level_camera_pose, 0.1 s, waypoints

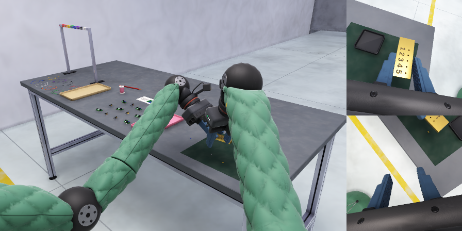R 115 381 683, -15 91 40, 94 0 35, 44. L 135 440 837, 62 62 -48, -61 0 -79, 30. Camera 550, -1 41 91, 100 2 0
R529595421485591540594500535044 L534610459562562452439500421030

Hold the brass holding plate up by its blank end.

R529595421485590540594500535044 L529606449549561438422500438000
